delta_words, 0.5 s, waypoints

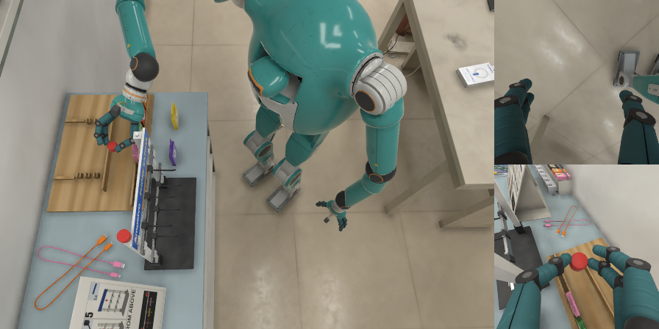R -351 898 446, -44 61 -66, -89 -22 40, 26, tips 0 -16 145, 12 31 146, -12 23 148. L 417 1565 427, 0 100 0, -69 0 72, 126, tips 0 75 145, 12 -74 147, -12 -74 147. Base. Camera 1916, 2 92 40, 100 -3 0

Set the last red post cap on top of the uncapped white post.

R right 130 up 135 away 27 ccw 1 close 14t500503499i500500500m500495499 L right 0 B500500500
